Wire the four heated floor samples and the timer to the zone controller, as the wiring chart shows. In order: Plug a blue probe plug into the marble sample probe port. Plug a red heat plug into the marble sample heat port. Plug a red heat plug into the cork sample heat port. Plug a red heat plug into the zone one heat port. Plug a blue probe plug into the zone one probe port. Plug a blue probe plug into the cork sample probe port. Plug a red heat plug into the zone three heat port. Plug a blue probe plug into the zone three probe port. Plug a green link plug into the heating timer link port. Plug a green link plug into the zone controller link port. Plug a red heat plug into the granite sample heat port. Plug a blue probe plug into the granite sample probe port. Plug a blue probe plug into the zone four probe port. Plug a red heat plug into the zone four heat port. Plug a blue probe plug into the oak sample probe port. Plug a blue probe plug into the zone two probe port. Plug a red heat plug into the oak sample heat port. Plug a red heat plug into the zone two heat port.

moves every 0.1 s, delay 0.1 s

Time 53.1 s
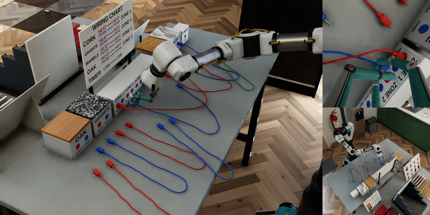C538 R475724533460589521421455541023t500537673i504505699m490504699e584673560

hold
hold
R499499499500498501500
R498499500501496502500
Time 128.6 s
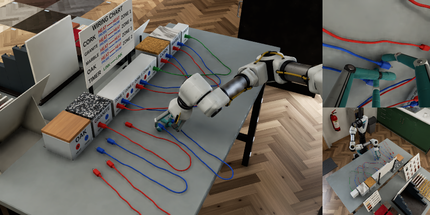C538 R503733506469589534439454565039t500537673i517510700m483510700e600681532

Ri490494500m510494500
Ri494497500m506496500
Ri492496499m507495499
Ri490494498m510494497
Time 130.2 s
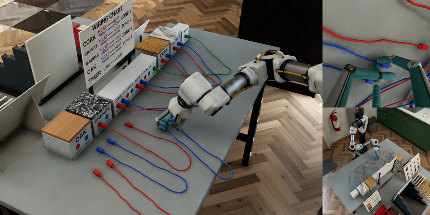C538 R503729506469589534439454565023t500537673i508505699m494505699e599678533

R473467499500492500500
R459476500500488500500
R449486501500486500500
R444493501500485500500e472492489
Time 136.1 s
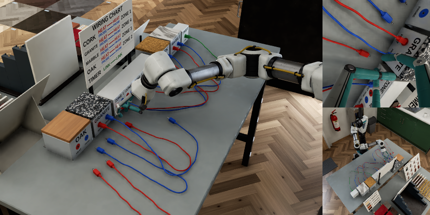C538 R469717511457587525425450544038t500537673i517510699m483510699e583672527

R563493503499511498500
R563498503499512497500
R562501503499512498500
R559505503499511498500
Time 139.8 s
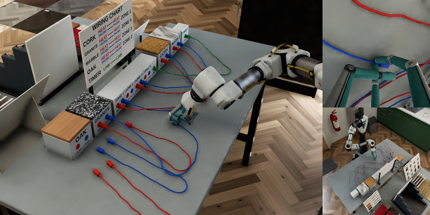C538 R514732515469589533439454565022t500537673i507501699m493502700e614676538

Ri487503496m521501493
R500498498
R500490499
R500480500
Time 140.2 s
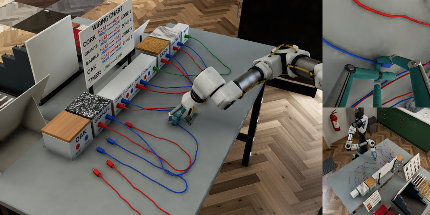C538 R514733515469589533439455565024t500537673i509505700m495506700e614676538

R499469509500498500500
R498463520500496500500e511477509
R495466537500493500500e520474511
R493474549500492500500e525476510
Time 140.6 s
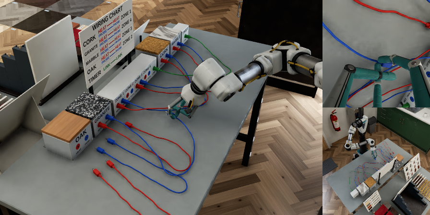C538 R513723519468589532437455563024t500537673i509505700m496506699e616670540

R492484558500491500500e526481508
R491491562500491501500e524484506
R491495563501491501500
R491497563501491501500
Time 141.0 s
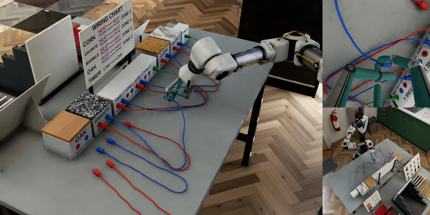C538 R510718539465589528431455556024t500537673i509505700m496506699e624664543

R492498563501491500500
R492499563500492500500
R491502562500492501500
R491505559500492501500
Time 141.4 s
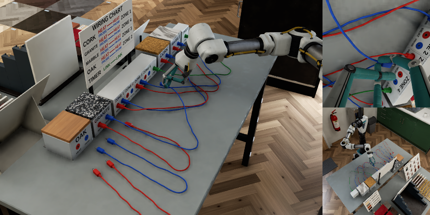C538 R507718562463589524425455549024t500537673i509505700m496506699e625662543

R492510551501493501500
R491513543501494501500
R490513530501496500500
R489509519501498500500
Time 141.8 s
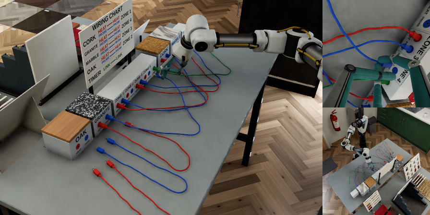C538 R503722580460589521421455542024t500537673i510505700m496506699e621664542

R491504508
hold
hold
R501498499
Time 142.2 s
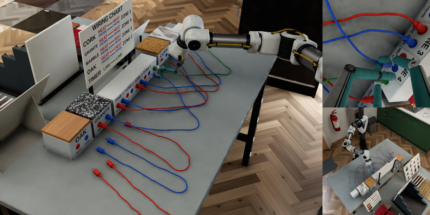C538 R500724583460589521421455541024t500537673i510505700m496506699e618665542

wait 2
R500498499500502501500
R499499500500503501500
R498499501501505500500e495500499
R496499502501505500500
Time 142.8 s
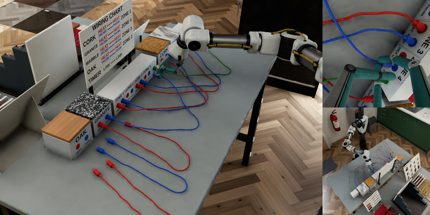C538 R500724584460589522422454543024t500537673i510505700m496506699e618665542

R493498502
R491498502500502500500
R490497502
R488496502
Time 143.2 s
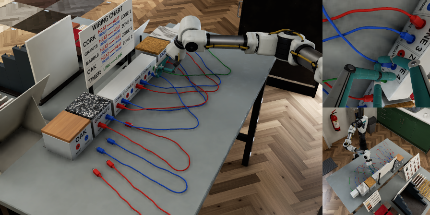C538 R498724585461589524424454546024t500537673i510505700m496506699e615665541

R487495502
R486495503
R486496504i494503501m498502502
R485496504i490509502m496508503
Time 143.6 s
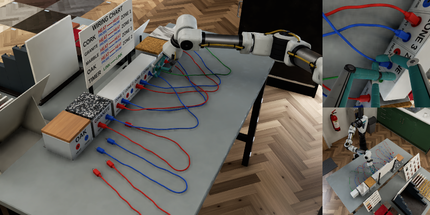C538 R495724586462589524424455546022t500537673i510497698m496498698e609665540

R487497503i490512503m496516505
Ri494514503m497519504
Ri499517503m499518503
Ri504520503
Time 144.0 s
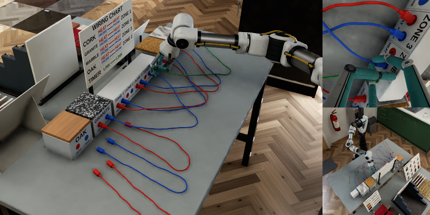C538 R493723587462590523423456546025t500537673i504494699m489495700e607665539

hold
R495498502
R498498500
R502499498
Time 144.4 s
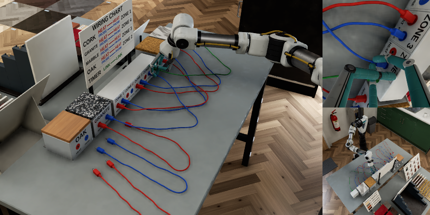C538 R493724587462590524423456546024t500537673i506496699m490497699e607665539

R505499497
R506499497
R504499498i499503500m506502499
Ri498502498m510499497
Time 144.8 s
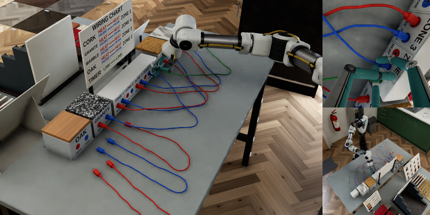C538 R495724586462589524424455546025t500537673i507504701m490505701e610666540

Ri496500497m513496496
Ri494500496m515496495
Ri491500497m516496494
Ri504505498m499504497
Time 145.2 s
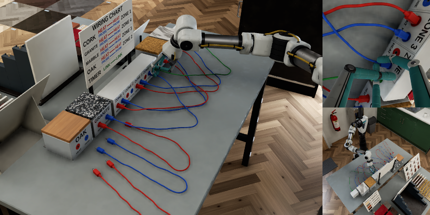C538 R495724586461589524424454546023t500537673i509503699m494504700e611666540

Ri507507498m494507498
Ri507507498m493506498
Ri512509501m489507500
Ri504501502m484509503
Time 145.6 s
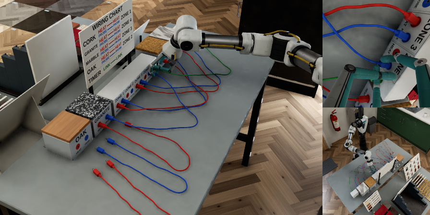C538 R495724586461589524424454546033t500537673i515510697m489508697e611666540

Ri501498503m493502503
Ri497497502m500498502
Rm505496500
Ri499500500
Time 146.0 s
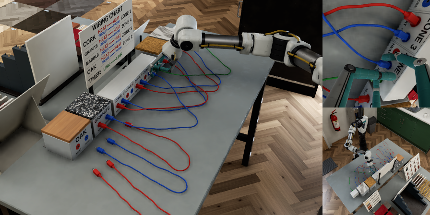C538 R495724586461589524424454546040t500537673i517510700m481511700e611666540

hold
hold
R503491495
R505483489
R501478475
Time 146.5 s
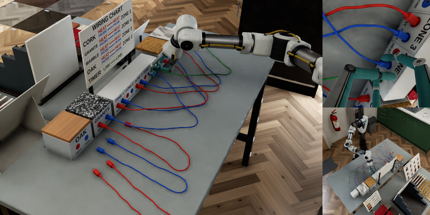C538 R495722585461589524424454546039t500537673i517510700m482510700e612665541

R495479461500499500500e500494501
R488482450
R484484444500499500500
R482487440
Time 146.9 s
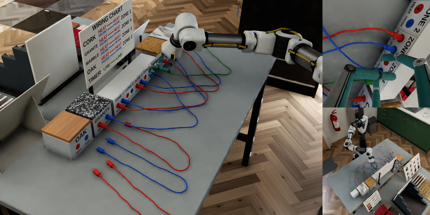C538 R493716573461589524424454545039t500537673i517510700m482510700e612663541

R482489438500498500500
R482492438
R482495438e477504493
R481499438499499500500
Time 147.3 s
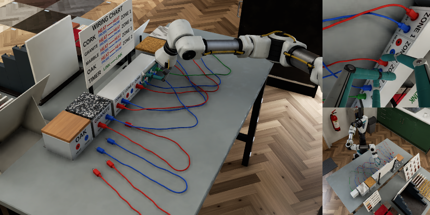C538 R486713549460589523423454544039t500537673i517510700m482510700e604666539

R481501438
R481504439500498499500
R482505439
R483507443
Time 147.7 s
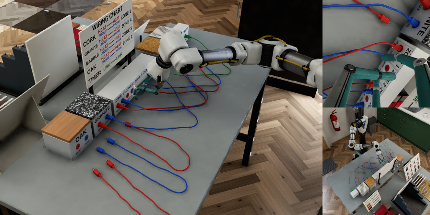C538 R479714528460589522422454543039t500537673i517510700m482510700e594669534

R485507448500499500500e475508486
R488505459
R492503470
R496501483
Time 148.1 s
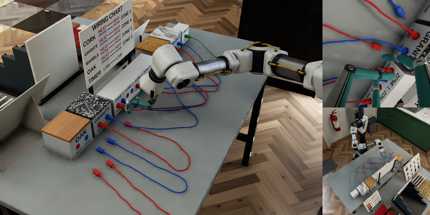C538 R474717512460589522422455542039t500537673i517510700m482510700e586671530

hold
R500499497
hold
hold
R503505501
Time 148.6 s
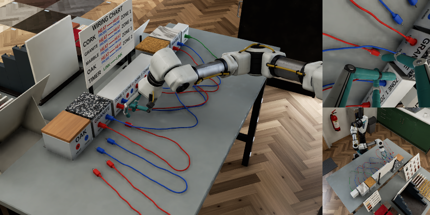C538 R473717511460589522422455542039t500537673i517510700m482510700e585671529

R506511503
R507521503
R505527501
R501528497
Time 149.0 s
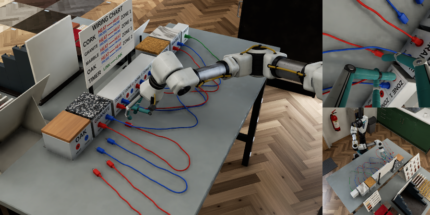C538 R475724512460589522422455542039t500537673i517510700m482510700e587674529

R498525494
R496519494
R496514496
R497508498
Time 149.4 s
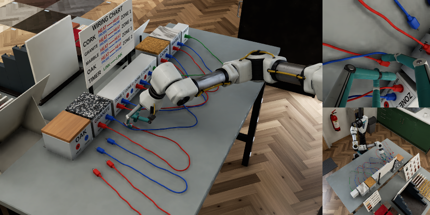C538 R474732510460589522422455542039t500537673i517510700m482510700e587678528

hold
hold
hold
Ri490494500m510494500
Ri490493500
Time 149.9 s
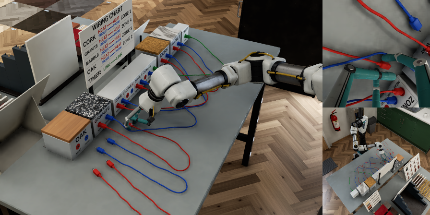C538 R473733511460589522422455542039t500537673i517511700m482510700e587678528

Ri490493500m511494500
Ri495496500m505497500
Ri493495499m507496499
Ri491493497m509495498
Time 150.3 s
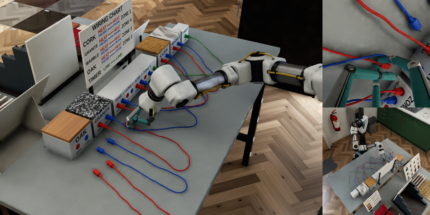C538 R473732510460589522422454542025t500537673i508505701m492505700e587678528

Ri488492496m511494497
Ri487492494m513494495
R501501499m514495494
Ri487496494m513498494
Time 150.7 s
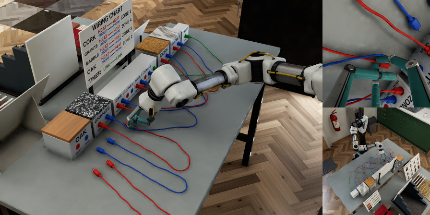C538 R473732511460589522422454542022t500537673i507502700m493502700e587678528

Ri486498494m514500494
Ri485500494m514502494
Ri483501494m515504495
R501499499
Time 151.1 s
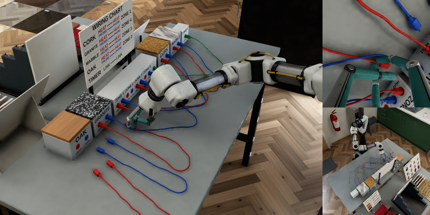C538 R473732510460589522422454542022t500537673i507503699m493503699e587678528

R500491499
R501480500e500489504
R504468508
R509462519500499500500
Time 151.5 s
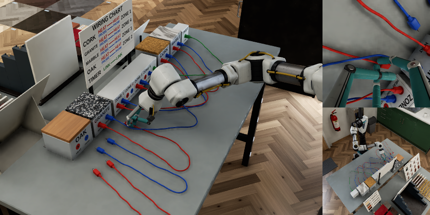C538 R473729511460589522422454542024t500537673i507505699m493505699e587676529

R515467534
R519475546
R522485555
R524490558e536487518
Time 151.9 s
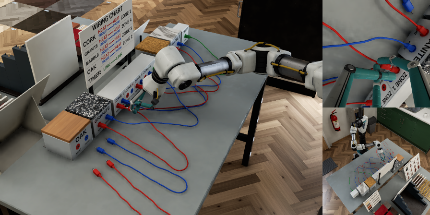C538 R478719523460589522421455542024t500537673i507505699m493505699e595670534

R525495558e536488516
R524497558e534490513
R524498558e532491511
R524500558500499500500e529491509
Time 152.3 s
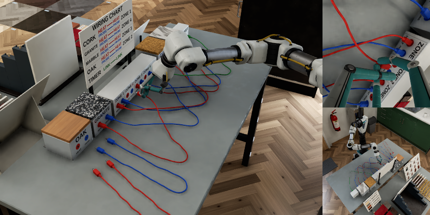C538 R486717542460589521421455542024t500537673i507505699m493505699e604667539

R524502557
R523505555
R519510549
R514513542
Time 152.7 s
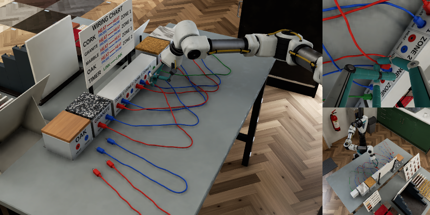C538 R495719565460589521421455541024t500537673i507505699m493505699e616664542

R505513531
R498510520
R495505509
R497501503501500500500
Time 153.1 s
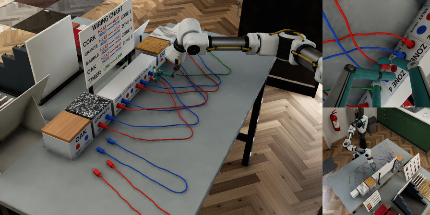C538 R496723575460589520421455541024t500537673i507505699m493505699e616665541

hold
hold
hold
R498499500501499502500
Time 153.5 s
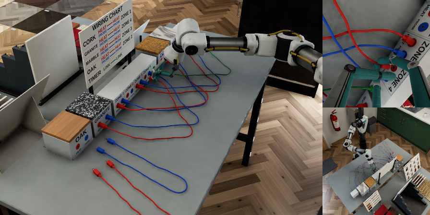C538 R496724576460589521421455541024t500537673i507505699m493505699e615665541

R496500502501498503500
R493499503501498503500
R489498504
R487496504
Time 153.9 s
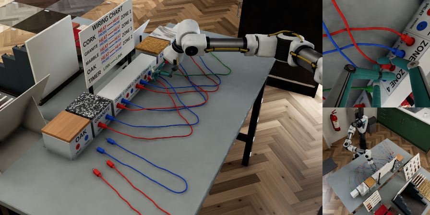C538 R494724577457588521421452539024t500537673i507505699m493505699e615666541

R486495504
R486495505i499500501m503500501
R485496505i497503502m504504502
R488496504i496509503m506510503
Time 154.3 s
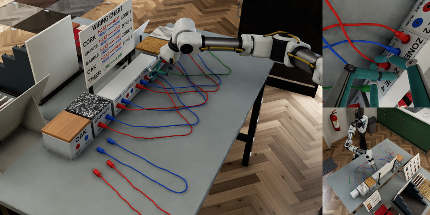C538 R490724579457588521421453539024t500537673i508495699m493494698e609666540

R491496503i495515503m504516504
Ri498516503m499518505
Ri499517502m495520504
hold
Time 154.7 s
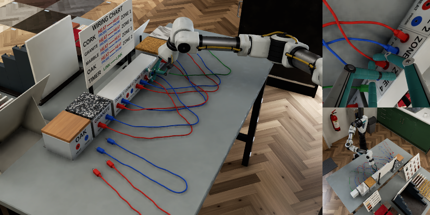C538 R489724579458588521421453539026t500537673i509493700m494492699e608666539

R494496501
R498496500
R503496499
R502495499
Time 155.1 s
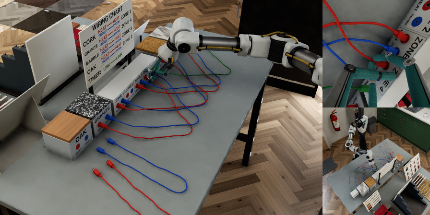C538 R490724579458588521421453539025t500537673i508495699m492495699e608666539

R498495500i497508500m504508500
R493494502i496509499m508509498
R489494503i494511499m511511497
Ri492513499m510512497
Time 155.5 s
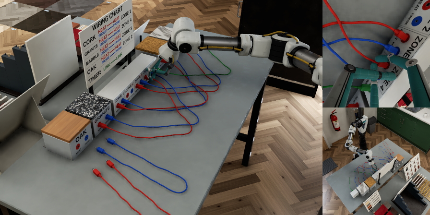C538 R490724580458588521421453539023t500537673i509498699m493498698e609666540

Ri492513500m508513499
Ri492513501m506514500
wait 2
R497496500
R501497498e507498502
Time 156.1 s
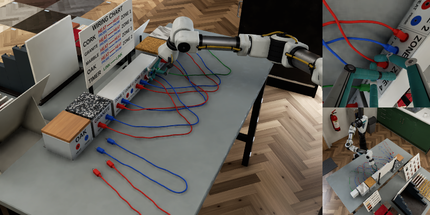C538 R489723580458588520421453539023t500537673i508497699m493497697e608666540

R504498496e509497503
R505499495
R504498496
Ri496501499m504500502
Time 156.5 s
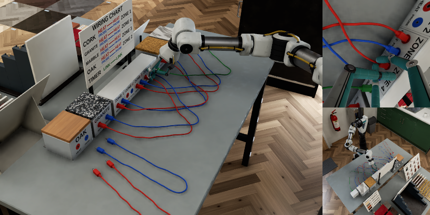C538 R491724579457588521421453539023t500537673i508503700m492503699e611665540

Ri495498498m505497502
R499497499i493495497m507494501
Ri492494497m509495499
Ri507504499m496502501
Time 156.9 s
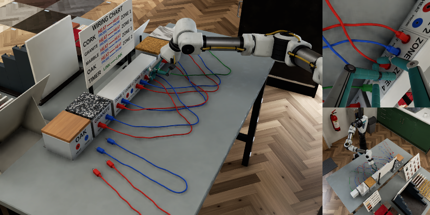C538 R491723579457588521421452539022t500537673i506503700m493502702e612665541

Ri507506498m492507499
Ri506507498m494507498
Ri509507501m494508498
Ri506503502m493507499
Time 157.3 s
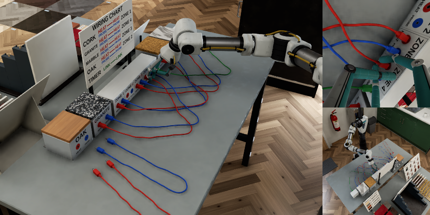C538 R491724578457588521421452539032t500537673i512509697m487507701e612665541

Ri503501502m497502501
Ri500499501m499499501
Rm501498500
Ri500499500
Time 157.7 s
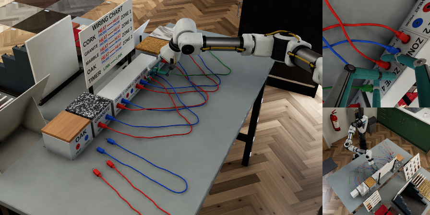C538 R491724579457588521421452539038t500537673i517511700m483510701e612665541

hold
Rm500500499
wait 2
R503491495m499500500
R504484489
R499480476
R492482462500501499500
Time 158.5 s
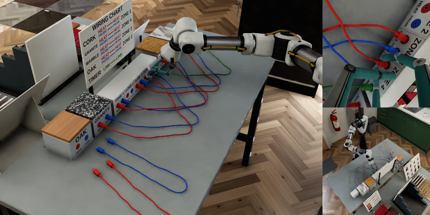C538 R491722577457588521421452539038t500537673i517510700m483510700e613665541

R484486450500502499500
R479488444500503499500
R477489441
R476489441500502500500e470504491
